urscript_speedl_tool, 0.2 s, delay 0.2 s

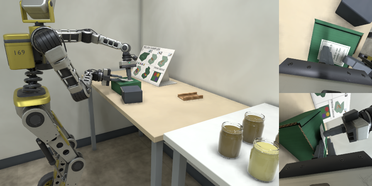R -135 356 1360, 94 17 29, 15 -98 8, 12. L -72 361 1386, 11 98 -18, -86 0 -51, 0. Base. Camera 1250, 0 32 95, 100 0 0

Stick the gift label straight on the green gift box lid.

speedl(in_tool([-0.087, 0.044, -0.034, 0.10, -0.03, 0.03]), a=5) # right
rq_move(220) # right
speedl(in_tool([0.003, 0.000, -0.002, 0.00, 0.00, 0.00]), a=5) # left
rq_move(255) # left
set_base([0.000, 0.000, 0.00])
